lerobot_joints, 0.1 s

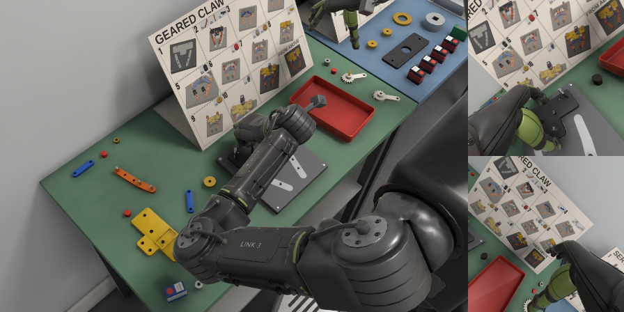R joints 85 73 -85 122 64 -63 45, 461 -279 182, -1 0 -100, 99 17 -1, 96, tips 15 -12 123, 21 106 124, 4 106 125, -13 107 122, -28 104 102. L joints 48 19 -76 110 15 -92 77, 434 1 28, 1 -1 -100, -100 1 -1, 73, tips 15 2 124, 23 -86 125, 6 -86 125, -10 -43 56, -22 -42 51. Torso joints 386. Base. Camera 16 492 915, 40 -40 -82, -70 -71 0
{"right_j1.pos": 84.7, "right_j2.pos": 72.9, "right_j3.pos": -85.0, "right_j4.pos": 121.5, "right_j5.pos": 64.0, "right_j6.pos": -62.9, "right_j7.pos": 44.5, "right_grip.pos": 100, "right_thumb_x.pos": 15.0, "right_thumb_y.pos": -12.1, "right_thumb_z.pos": 123.1, "right_index_x.pos": 21.1, "right_index_y.pos": 105.7, "right_index_z.pos": 124.2, "right_middle_x.pos": 4.0, "right_middle_y.pos": 106.4, "right_middle_z.pos": 125.3, "right_ring_x.pos": -12.5, "right_ring_y.pos": 106.8, "right_ring_z.pos": 121.6, "right_little_x.pos": -28.2, "right_little_y.pos": 104.4, "right_little_z.pos": 102.2, "left_j1.pos": 47.9, "left_j2.pos": 19.5, "left_j3.pos": -76.4, "left_j4.pos": 109.7, "left_j5.pos": 14.6, "left_j6.pos": -91.9, "left_j7.pos": 77.5, "left_grip.pos": 76, "left_thumb_x.pos": 14.7, "left_thumb_y.pos": 2.4, "left_thumb_z.pos": 124.2, "left_index_x.pos": 23.3, "left_index_y.pos": -86.3, "left_index_z.pos": 125.3, "left_middle_x.pos": 6.3, "left_middle_y.pos": -85.7, "left_middle_z.pos": 124.7, "left_ring_x.pos": -10.0, "left_ring_y.pos": -43.0, "left_ring_z.pos": 55.5, "left_little_x.pos": -22.0, "left_little_y.pos": -42.0, "left_little_z.pos": 50.7, "t1.pos": 386.5, "forward.pos": 0.0, "left.pos": 0.0, "turn_left.pos": 0.0}

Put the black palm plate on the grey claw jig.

{"right_j1.pos": 84.7, "right_j2.pos": 72.9, "right_j3.pos": -85.0, "right_j4.pos": 121.5, "right_j5.pos": 64.0, "right_j6.pos": -62.9, "right_j7.pos": 44.5, "right_grip.pos": 100, "right_thumb_x.pos": 14.9, "right_thumb_y.pos": -12.0, "right_thumb_z.pos": 123.1, "right_index_x.pos": 21.1, "right_index_y.pos": 105.6, "right_index_z.pos": 124.3, "right_middle_x.pos": 3.9, "right_middle_y.pos": 106.3, "right_middle_z.pos": 125.3, "right_ring_x.pos": -12.6, "right_ring_y.pos": 106.7, "right_ring_z.pos": 121.6, "right_little_x.pos": -28.2, "right_little_y.pos": 104.3, "right_little_z.pos": 102.2, "left_j1.pos": 47.8, "left_j2.pos": 19.5, "left_j3.pos": -76.4, "left_j4.pos": 109.5, "left_j5.pos": 14.8, "left_j6.pos": -91.7, "left_j7.pos": 77.4, "left_grip.pos": 84, "left_thumb_x.pos": 14.7, "left_thumb_y.pos": 6.4, "left_thumb_z.pos": 124.2, "left_index_x.pos": 23.3, "left_index_y.pos": -90.3, "left_index_z.pos": 125.3, "left_middle_x.pos": 6.3, "left_middle_y.pos": -90.7, "left_middle_z.pos": 124.7, "left_ring_x.pos": -10.2, "left_ring_y.pos": -42.4, "left_ring_z.pos": 56.1, "left_little_x.pos": -21.5, "left_little_y.pos": -41.6, "left_little_z.pos": 51.2, "t1.pos": 386.4, "forward.pos": -0.1, "left.pos": -0.2, "turn_left.pos": 0.0}
